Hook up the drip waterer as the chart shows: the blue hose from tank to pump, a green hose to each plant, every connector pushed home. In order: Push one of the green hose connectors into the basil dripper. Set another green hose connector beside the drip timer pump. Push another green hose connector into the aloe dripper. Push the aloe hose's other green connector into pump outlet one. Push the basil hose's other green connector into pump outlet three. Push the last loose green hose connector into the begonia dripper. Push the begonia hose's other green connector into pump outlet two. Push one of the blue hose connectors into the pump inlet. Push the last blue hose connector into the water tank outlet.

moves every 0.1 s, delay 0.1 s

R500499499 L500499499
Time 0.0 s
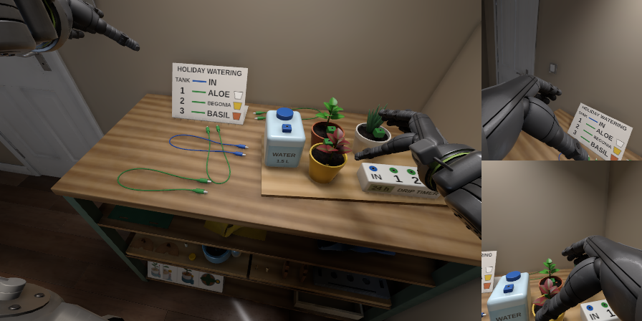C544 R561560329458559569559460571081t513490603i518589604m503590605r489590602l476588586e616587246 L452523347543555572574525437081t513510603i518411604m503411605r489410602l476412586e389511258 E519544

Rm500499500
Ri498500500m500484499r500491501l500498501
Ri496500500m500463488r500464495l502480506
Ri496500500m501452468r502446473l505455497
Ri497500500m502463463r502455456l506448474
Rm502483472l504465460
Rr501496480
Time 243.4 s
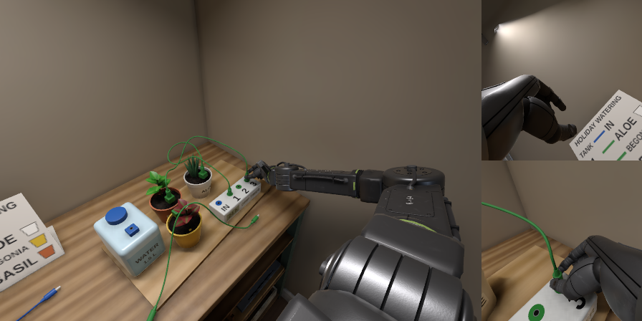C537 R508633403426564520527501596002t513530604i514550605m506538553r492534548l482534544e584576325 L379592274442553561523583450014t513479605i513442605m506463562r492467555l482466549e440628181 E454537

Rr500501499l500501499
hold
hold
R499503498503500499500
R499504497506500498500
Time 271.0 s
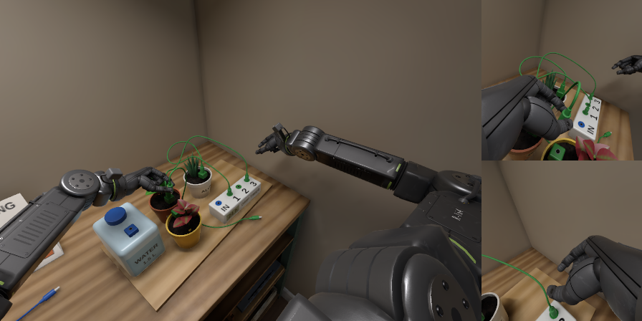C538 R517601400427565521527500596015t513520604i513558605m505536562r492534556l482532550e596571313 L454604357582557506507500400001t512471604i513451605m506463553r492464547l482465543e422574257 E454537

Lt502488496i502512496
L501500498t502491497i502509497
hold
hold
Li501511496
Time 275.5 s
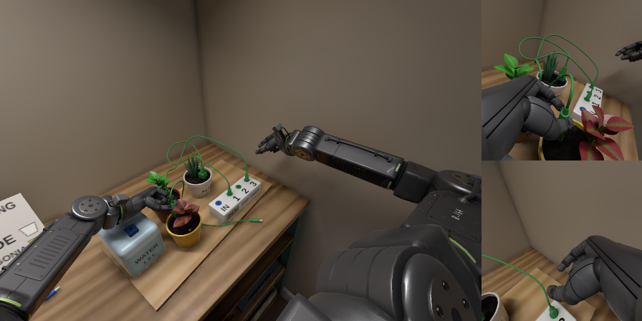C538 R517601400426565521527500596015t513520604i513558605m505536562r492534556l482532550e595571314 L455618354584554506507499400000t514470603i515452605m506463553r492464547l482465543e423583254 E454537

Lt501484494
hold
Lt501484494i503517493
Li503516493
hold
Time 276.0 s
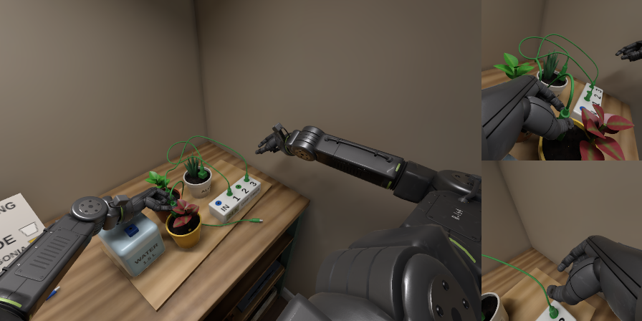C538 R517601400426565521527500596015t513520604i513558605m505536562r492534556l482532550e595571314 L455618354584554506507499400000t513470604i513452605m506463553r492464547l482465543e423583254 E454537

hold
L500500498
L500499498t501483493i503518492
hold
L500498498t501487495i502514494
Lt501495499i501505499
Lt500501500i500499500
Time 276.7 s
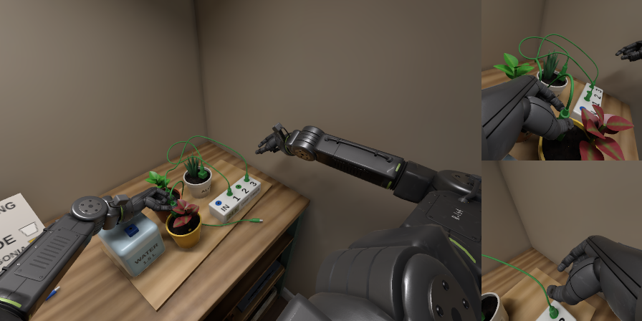C538 R517601400426565521527500596015t513520604i513558605m505536562r492534556l482532550e595571314 L455618354584554506507499400000t513470604i513452605m506463553r492464547l482465543e423583254 E454537

Li500499500
Lt500502500i500498500
Lt500502500i500498500
Lt500504500i500496500
hold
Lm500501502r500500501l500500501
Lt500502500i499498500m500501506r500501503l500501503
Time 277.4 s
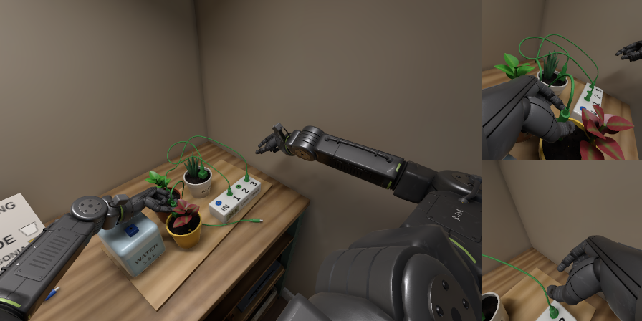C538 R517601400427565521527500596015t513520604i513558605m505536562r492534556l482532550e596571314 L455618353584554506507499400008t513475604i513446605m506463553r492464547l482465543e423583254 E454537

L501498498m500501507r500503504l501502504
L500497498500499503500m500501506r500502505l500501505
L500495498500498507500m500500504r500500503l500500503
L499494499500498510500r500500503l500500502
L499493499500497510500r500500503l500500501
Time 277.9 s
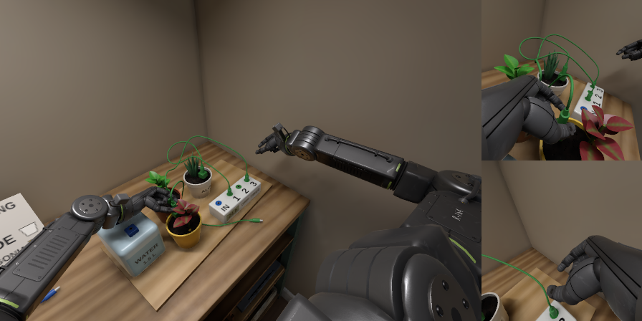C538 R517601400426565521527500596015t513520604i513558605m505536562r492534556l482532550e596571314 L455617353582557506508499400010t513477604i513444605m506464560r492466552l482467548e422582253 E454537

L499495499500498507500m499499501r500500502l500500501
Lr500500502l500500501
L500498498500500502500
Lm500500501
Ll501500501
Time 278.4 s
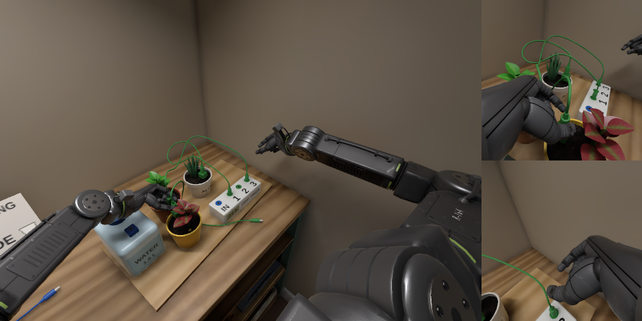C538 R517601400426565521527500596015t513520604i513558605m505536562r492534556l482532550e596571314 L454616354576564508511500401011t513477604i513444605m505463562r492466555l482467549e419579253 E454537

hold
L500500497
L499501497
L498502497
hold
L499501497
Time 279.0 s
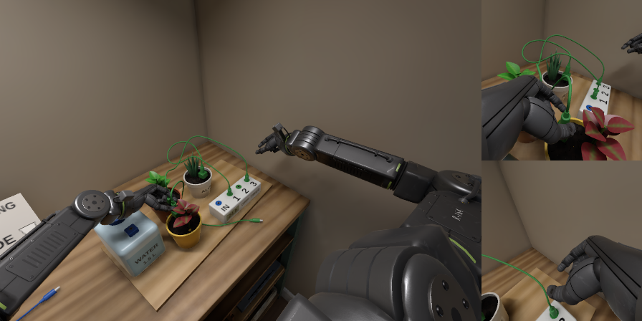C538 R517601400426565521527500596015t513520604i513558605m505536562r492534556l482532550e596571314 L454617354576564508510500401011t513477604i513444605m505464562r492466556l482467550e419579253 E454537

hold
hold
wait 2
L501499499t500499501i500503500
Lt500497501i500505500
Lt500496500
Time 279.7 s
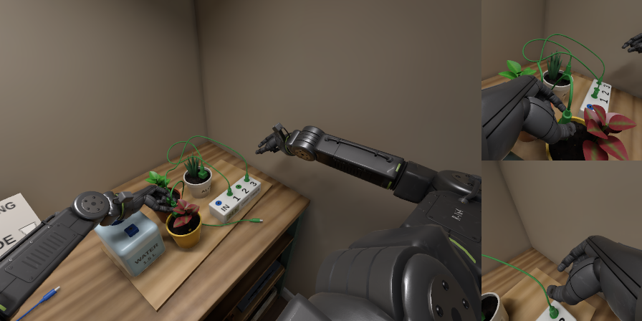C538 R517601400426565521527500596015t513520604i513558605m505536562r492534556l482532550e596571314 L454617353576564508510500401010t513477604i513444605m505464562r492466556l482467550e419579253 E454537

Lt500495500i501505500
Lt500496499i500503499
Lt501487496i502512496m500500498r500500498l500500499
Lt502478491i504522490m500500497l500500498
Lt503473487i505527486r500500497
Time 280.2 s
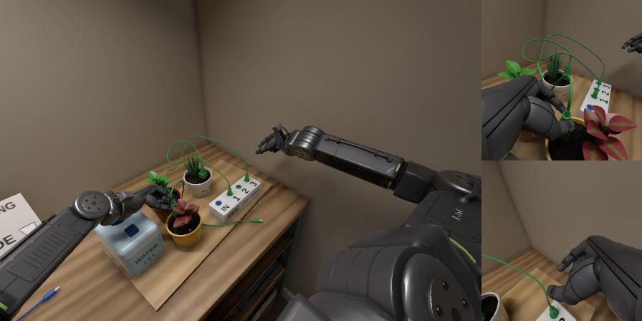C538 R517601400426565521527500596015t513520604i513558605m505536562r492534556l482532550e596571314 L454617354576564508510500401003t513472604i513450605m505464562r492466556l482467550e419579253 E454537

Lm500500497l500500498
Lt504474488m500500497r500500498l500500498
Lt502481493i503520491r500500498
Lt501490497i501512496m500500497r500500498l501500498
Li501511496r500500498
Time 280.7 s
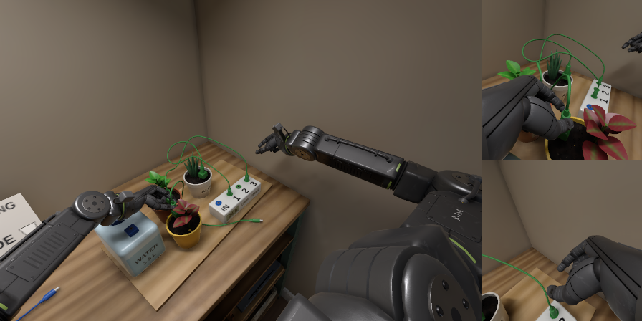C538 R517601400426565521527500596015t513520604i513558605m505536562r492534556l482532550e596571314 L454617354576564508510500401001t513471604i514451605m505463558r492467552l482467547e419579253 E454537

Lt501491497i501510496m500500497r500500498l500499498
Lt502491497r500500498l500500498
L500500498t502488496i502512496m500500498r500500498l500500498
L500501498m500499498r500499498l500499498
L501502498l500499499
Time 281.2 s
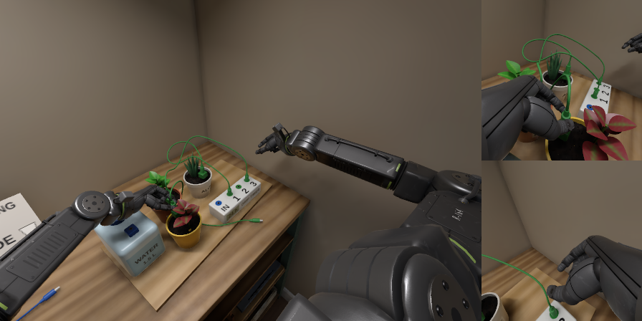C538 R517601400426565521527500596015t513520604i513558605m505536562r492534556l482532550e596571314 L454617354576564508510500401002t513472604i513450605m505463554r492467549l482466544e419579253 E454537

hold
L501503498t502485495i503515494r499499499
Lt502482493i503518492
Lt502479492i504521491
Lt501477490i503523489r500499499
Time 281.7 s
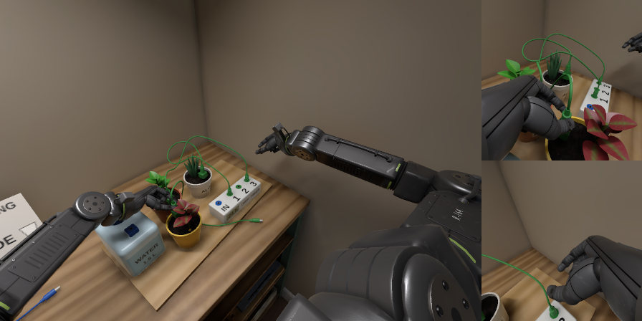C538 R517601400426565521527500596015t513520604i513558605m505536562r492534556l482532550e595571314 L454618354576564508510500401002t514471604i514451605m505462553r492465547l482465543e419580253 E454537

Lt502474488i505525487
Lt502473487i505526486
L501501497501500500500r500499500
L501502497503500500500
L501503497506500501500
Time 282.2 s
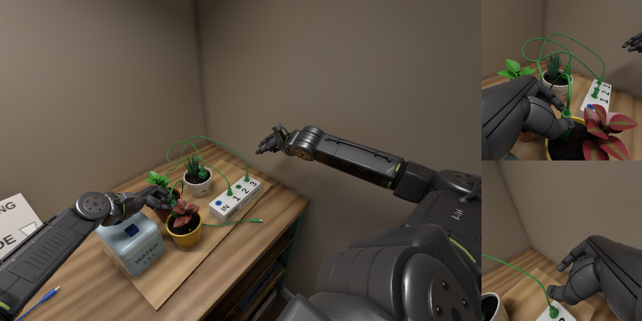C538 R517601400426565521527500596015t513520604i513558605m505536562r492534556l482532550e595571314 L454618354576564508510500401001t514470604i514451605m505462553r492464547l482465543e419580253 E454537

L501504497506500501500
L502504498505500501500
L501504498
L501504498502500500500
L501504498
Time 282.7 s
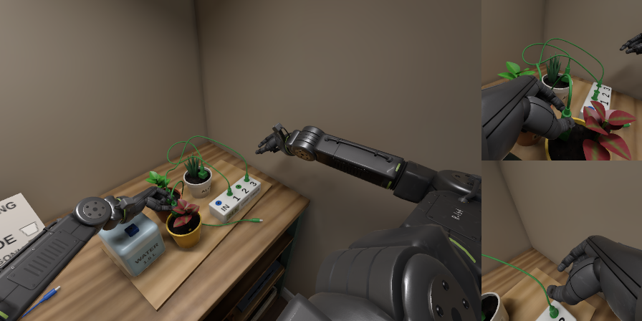C537 R517601400426565521527500596015t513520604i513558605m505536562r492534556l482532550e595571314 L454618354576564513511507401001t515470604i514451605m505462553r492464547l482465543e418582252 E454537

hold
hold
L501504498
L501506498t500475488
L501507498501500500500
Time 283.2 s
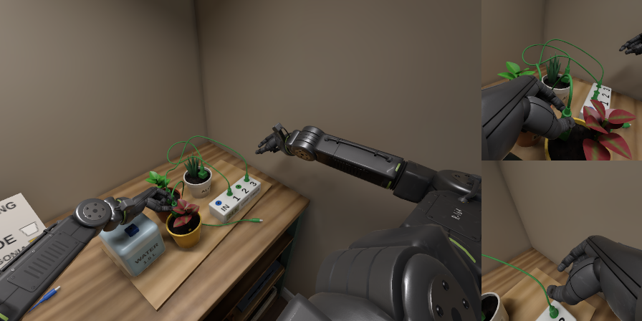C537 R517601400426565521527500596015t513520604i513558605m505536562r492534556l482532550e595571314 L454618354576564513511508401001t515470604i514451605m505462553r492464547l482465543e418583251 E454537

L501508498
hold
hold
hold
L500504499497500501500t498476489e501494504
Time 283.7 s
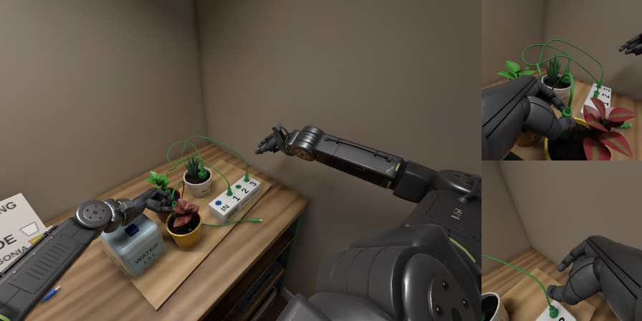C537 R517601400426565521527500596015t513520604i513558605m505536562r492534556l482532550e595571315 L454619354576563514511510401001t516470604i514450605m505462553r492464547l482465543e418584251 E454537

L500500499495500500500t498478491i504524488
L500497499493500500500t497480491i503523489
L500496499492500500500t498481492i503522490
L500496498t499481492i504520490
L500496498t499485495i502517493l500499499
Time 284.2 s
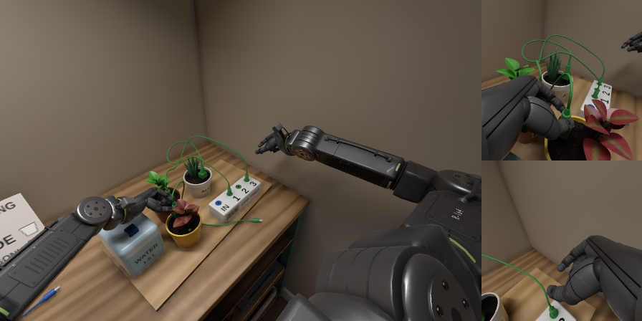C538 R517601400426565521527500596015t513520604i513558605m505536562r492534556l482532550e595571314 L454619354576564510511503401002t514471604i514451605m505462553r492464547l482465543e419581252 E454537

Lt499492497i501511496
Lt499495498i501506498
Lt500498499i500502499l500501500
L500499498t501499500i500499500l500501501
Lt501500500i500499500
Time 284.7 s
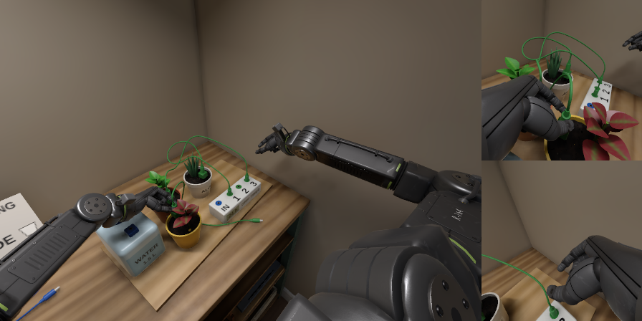C538 R517601400427565521527500596015t513520604i513558605m505536562r492534556l482532550e596571313 L454619353576565508511500401004t512472604i513450605m505462553r492464547l482465542e419579252 E454537

Lt501501500i500499500
Lt501502500i500498500
Lt500503500i500497500
hold
Lt500502500m500501504r500502502l500500501
Lm500500505r500501502l501501505
L500498498t500501500m500501507r500502505
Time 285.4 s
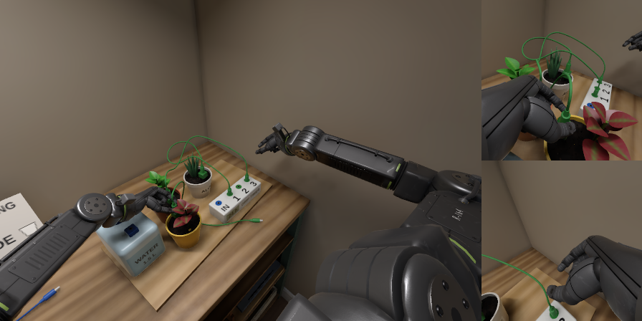C538 R517601400427565521527500596015t513520604i513558605m505536562r492534556l482532550e596571314 L454619353576565508511500401009t513476604i513445605m505463554r492465548l481466544e419579253 E454537

L497497498i500499500l500501502
L492494497m500500504l500500501
L486491496m500500502r500500502l500500501
L481487496m500500502
L478485496r500500502
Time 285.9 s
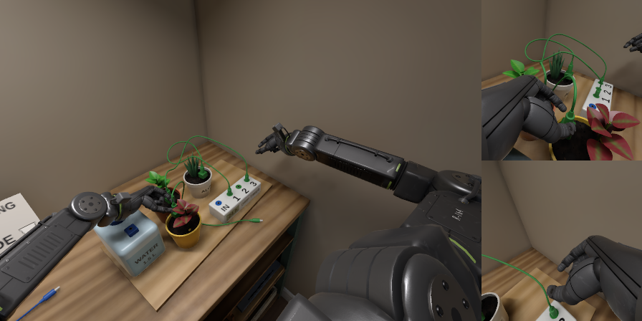C538 R517601400426565521527500596015t513520604i513558605m505536562r492534556l482532550e596571314 L451617353576565508511500401010t513477604i513444605m505463561r492466553l482467548e418579252 E454537

L478485496r500500502l500500501
L484489496
hold
Lr500500501l501500501
L500498498
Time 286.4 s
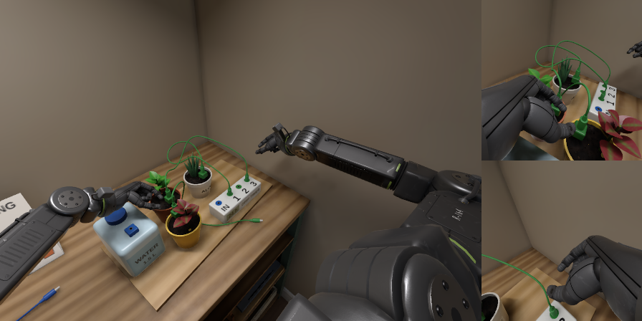C538 R517601400426565521527500596015t513520604i513558605m505536562r492534556l482532550e596571314 L445613352576565508511500401010t513477604i513444605m505464562r492466555l482467549e416577251 E454537

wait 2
L500488498t500503500i500498500
L500477498
L500464498
L500457498e492476501
L500452498e492471501
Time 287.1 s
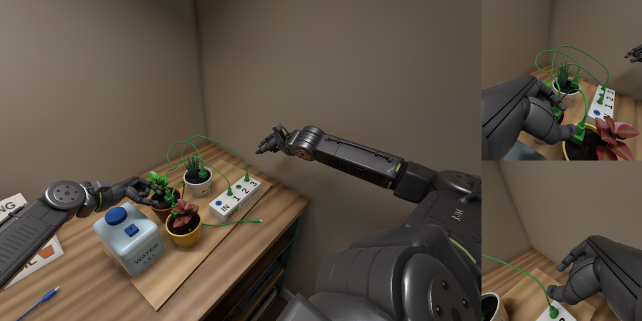C538 R517601400426565521527500596015t513520604i513558605m505536562r492534556l482532550e596571314 L445607352576565508511500401014t513479604i513442605m505464562r492466556l482467550e414574251 E454537

L501450498
L501453498
L500459498500500499500
L500472498
hold
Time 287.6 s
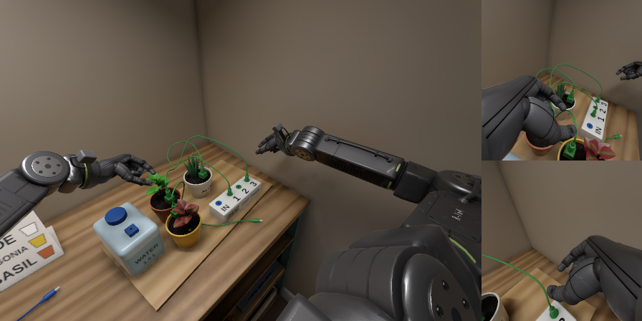C538 R517601400426565521527500596015t513520604i513558605m505536562r492534556l482532550e596571314 L445589353576565508511500401014t513480604i513442605m505464562r492466556l482467550e411563250 E454537

L500493498
hold
hold
hold
R496488495500499498500e498503502 L498498485500500503500
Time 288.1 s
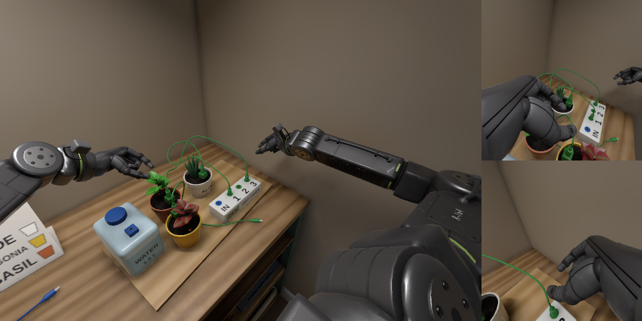C538 R517601400426565521527500596015t513520604i513558605m505536562r492534556l482532550e596571314 L445585353576564508511500401014t513480604i513442605m505464562r492466556l482467550e411561250 E454537

R492476490500498495500e496506503 L495498471500500506500
R485465482500497491500e494505506 L492496455499500509500
R479461475500497489500 L490495444498500510500
R475464470500497488500 L489495437497500511500e465471451
R473471469500497489500 L488495433497500510500e468470447
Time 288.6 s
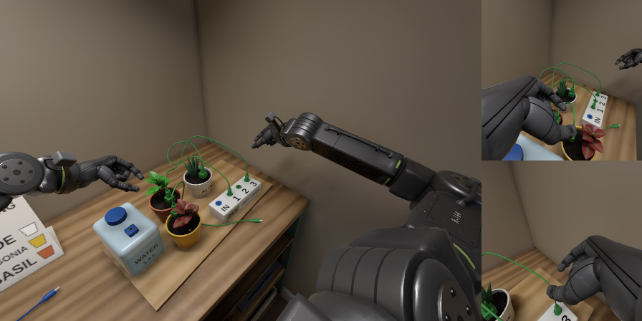C538 R512591395432571518524498597015t513520604i513558605m505536562r492534556l482532550e594573315 L442584339570571508512500401014t513480604i513442605m505464562r492466556l482467550e401557240 E454537

R475479471500497491500 L488496432496500509500e473470446
R479485476499497493500 L487496431495499508500
R487491483499498495500 L487496431495499507500
L487495430495499505500
L487496430495499503500
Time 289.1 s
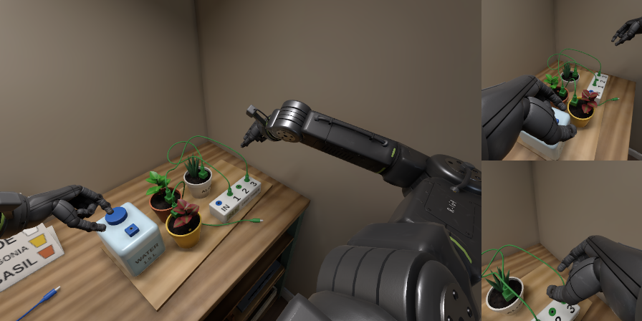C538 R504585386440579516521496598015t513520604i513558605m505536562r492534556l482532550e592568320 L437583313560579506514497401014t513480604i513442605m505464562r492466556l482467550e390545218 E454537

L487496431495499501500
L487496431496499499500e494502434
L486496431497500498500e499503433
L486496430498500496500
L486497430498500495500
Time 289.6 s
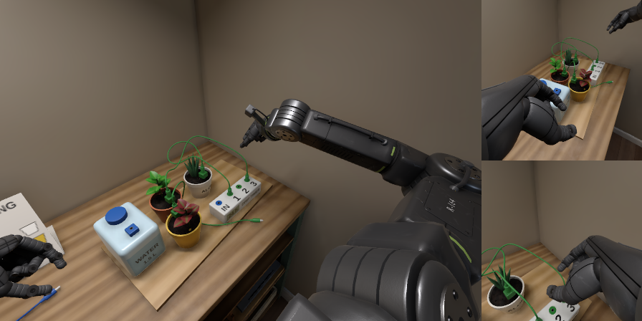C537 R504584385440579515520496598015t513520604i513558605m505536562r492534556l482532550e592567320 L431582286560580504516493402014t513480604i513442605m505464562r492466556l482467550e386543192 E454537

L486497430500500493500
L486497431501501492500
L486497431503502491500
L486497432504503491500
L487498436505503491500
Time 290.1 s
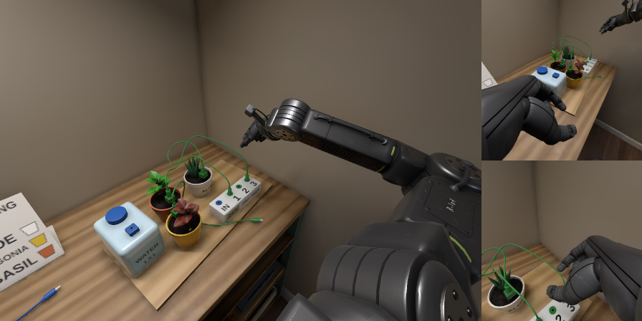C537 R504584385440579515520496598015t513520604i513558605m505536562r492534556l482532550e592567321 L426580259568574505516493401014t513480604i513442605m505464562r492466556l482467550e392550162 E454537

L488498442506504491500
L490498451506503492500
L492498461505503493500
L495499475
L497499486502502498500
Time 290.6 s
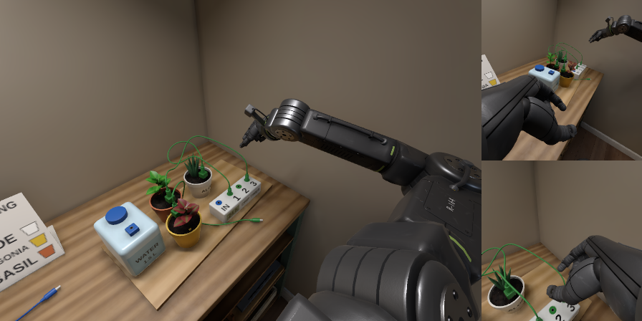C537 R504584386441579515520496598015t513520604i513558605m505536562r492534556l482532550e591567321 L422579239575565509512499401014t513480604i513442605m505464562r492466556l482467550e407556141 E454537

hold
hold
hold
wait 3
L501500500
L501501500
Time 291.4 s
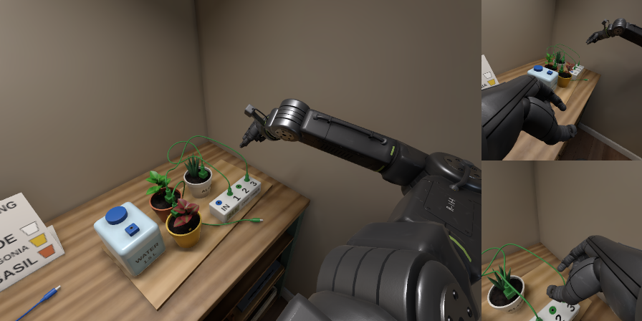C537 R504584385441579516520496598015t513520604i513558605m505536562r492534556l482532550e591567321 L421579237576564508511500401014t513480604i513442605m505464562r492466556l482467550e409556138 E454537

hold
hold
hold
hold
B499503498
B497513491
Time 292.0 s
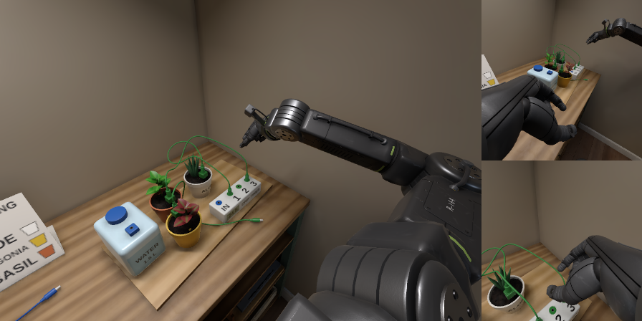C537 R504584385441579516520496598015t513520604i513558605m505536562r492534556l482532550e591567321 L421580237576564508511500401014t513480604i513442605m505464562r492466556l482467550e409556138 E454537

B494527482
B491541473
B489551467
B488557462
B487559460
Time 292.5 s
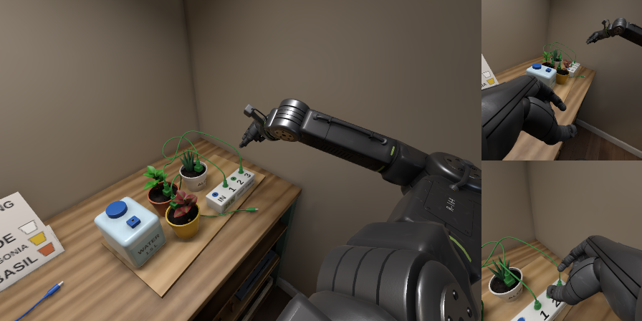C538 R503584384440579515520496598015t513520604i513558605m505536562r492534556l482532550e590567320 L421579236576565508511500401014t513480604i513442605m505464562r492466556l482467550e409556137 E454537

B487558461
B489553465
B491544471
B493531479
B496517488
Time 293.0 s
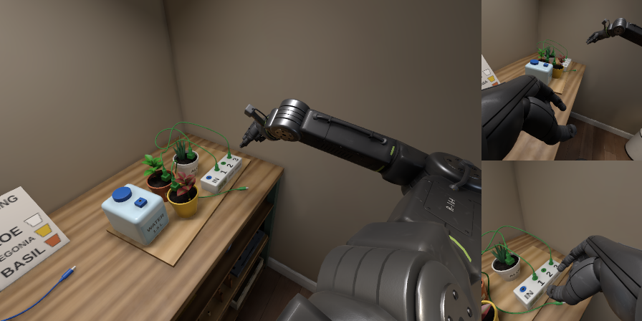C537 R504584386441579516520496598015t513520604i513558605m505536562r492534556l482532550e592567322 L421580237576564508511501401014t513480604i513442605m505464562r492466556l482467550e409556140 E454537

hold
hold
hold
hold
hold
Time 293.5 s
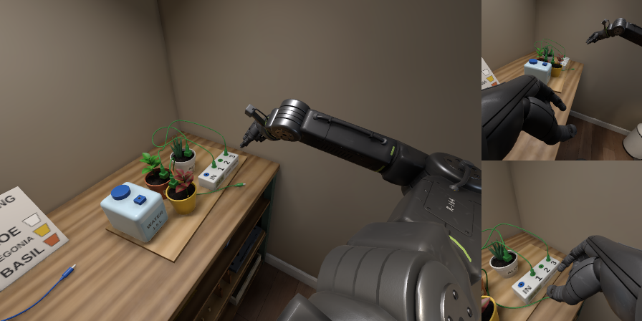C538 R504585385440579515521497598015t513520604i513558605m505536562r492534556l482532550e591567320 L421579237576565508511500401014t513480604i513442605m505464562r492466556l482467550e408556138 E454537

hold
hold
hold
R501500500
hold
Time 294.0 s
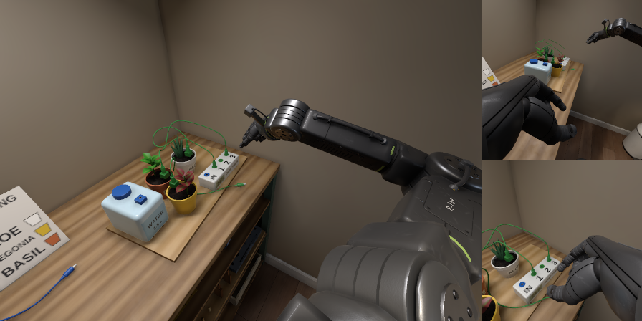C537 R504584386441579516520496598015t513520604i513558605m505536562r492534556l482532550e591567321 L421580237576564508511500401014t513480604i513442605m505464562r492466556l482467550e409556139 E454537

hold
hold
hold
hold
Re497507501
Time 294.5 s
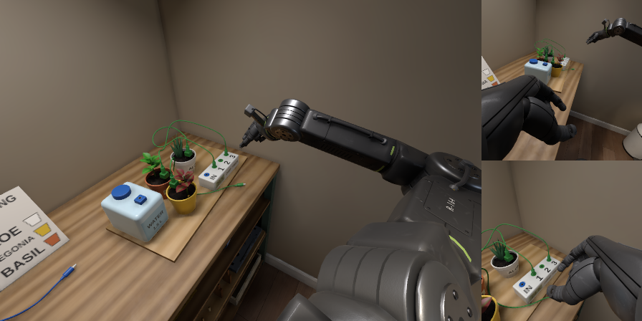C537 R504584385441579516520496598015t513520604i513558605m505536562r492534556l482532550e591567321 L421580237576564508511500401014t513480604i513442605m505464562r492466556l482467550e409556139 E454537

Re497514500
Re494522500
Re492527500
Re489531500
Re486535500
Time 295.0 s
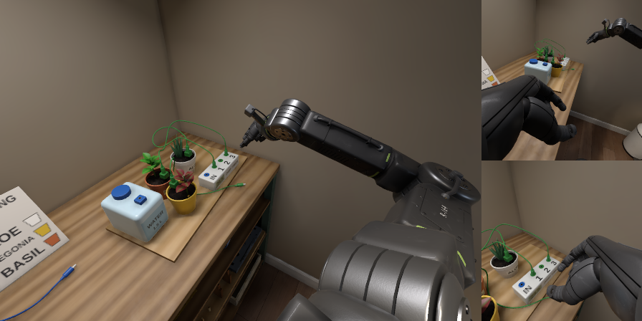C537 R504584386441579516521496598015t513520604i513558605m505536562r492534556l482532550e590573321 L421580237576564508511500401014t513480604i513442605m505464562r492466556l482467550e409556138 E454537

Re482538500
R500500500e478540500
R499507509501499496500e486517505
R497517521501499491500e496485512
R496525531502498485500e501456520
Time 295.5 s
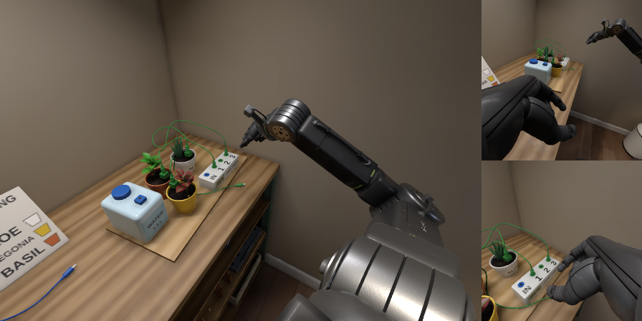C537 R504585387442580516520495598015t513520604i513558605m505536562r492534556l482532550e583586322 L421580237576564508511500401014t513480604i513442605m505464562r492466556l482467550e409556138 E454537

R496529536503498481500e496445525
R498528537504498479500e489452525
R501526536504499479500e479481522
R502525533503498479500e471509518
R500526530501496478500
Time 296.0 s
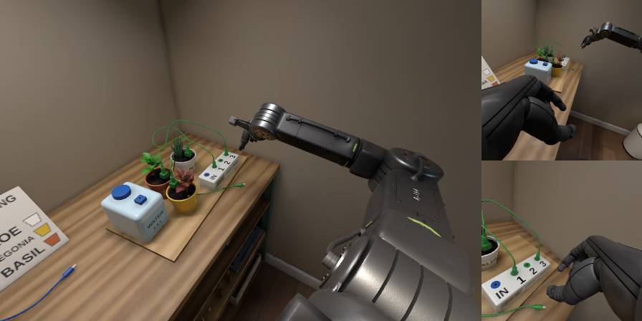C537 R503597401464592517515487598015t513520604i513558605m505536562r492534556l482532550e581571330 L421580237576564508511500401014t513480604i513442605m505464562r492466556l482467550e409556138 E454537

R496527527500494477500
R494529523499493476500
R493532519498492476500
R493534515498492476500
R494537509498492476500
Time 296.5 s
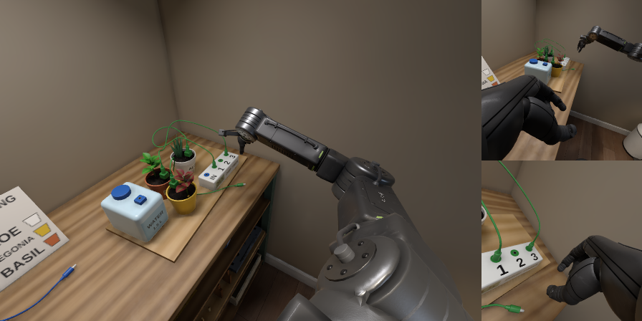C537 R502609411494599514502486599015t513520604i513558605m505536562r492534556l482532550e566580336 L422580237576564508511500401014t513480604i513442605m505464562r492466556l482467550e409556138 E454537

R494538503498492476500
R494539498498493476500
R493539495498493477500
R493539494497493477500
R494539494497492476500
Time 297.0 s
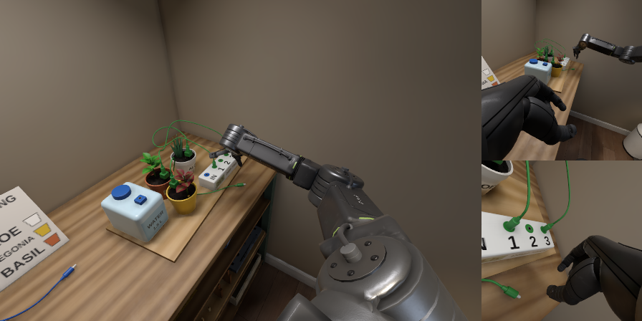C537 R500625412525596511488491599015t513520604i513558605m505536562r492534556l482532550e554586338 L422580237576564508511500401014t513480604i513442605m505464562r492466556l482467550e409556138 E454537

R495538494497492478500
R496536495498494481500
R498530496499495486500
R499519498
hold
